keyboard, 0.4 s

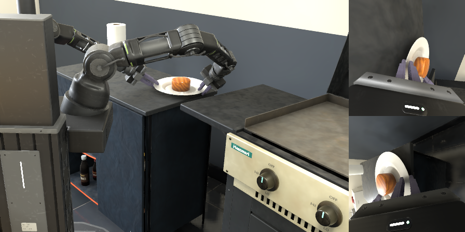R 156 590 1753, -31 73 61, 66 63 -41, 18. L -75 589 1822, 75 57 35, 60 -80 0, 10. Camera 618, 1 38 92, 100 -4 0

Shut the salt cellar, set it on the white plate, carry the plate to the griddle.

R> r18 w1 x18 L> r19 x10
